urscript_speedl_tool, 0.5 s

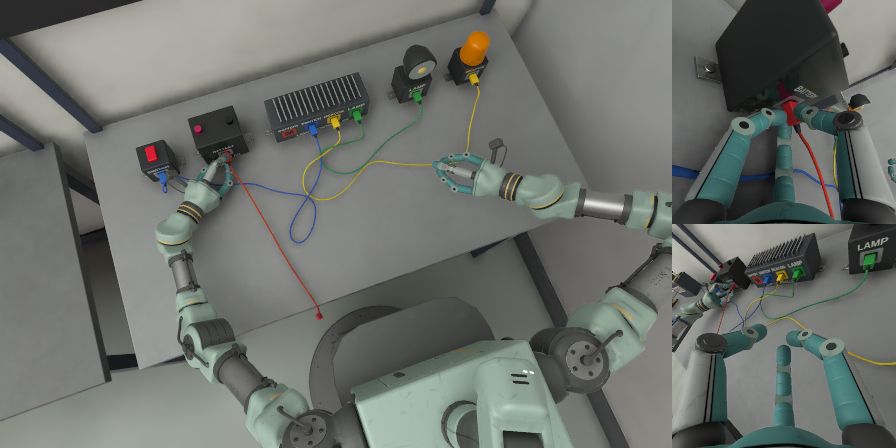R 272 989 401, -78 44 45, 57 80 20, 20, tips 0 -31 147, 10 6 146, -10 5 146. L -275 1098 452, 40 21 89, 19 -97 14, 5, tips 0 21 145, 4 -2 145, -5 -3 146. Base. Camera 1129, 2 97 25, 100 -2 0

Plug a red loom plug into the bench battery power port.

speedl(in_tool([0.000, 0.000, -0.001, 0.00, 0.00, 0.00]), a=5) # right
rq_move(219) # right
set_thumb([0.000, 0.000, 0.000]) # right
set_index([0.000, 0.000, 0.000]) # right
set_middle([0.000, 0.000, 0.000]) # right
speedl(in_tool([-0.001, 0.001, 0.000, 0.00, 0.00, 0.00]), a=5) # left
rq_move(213) # left
set_thumb([0.000, 0.079, 0.022]) # left
set_index([0.069, -0.040, 0.054]) # left
set_middle([-0.070, -0.038, 0.052]) # left
set_base([0.000, 0.000, 0.000])
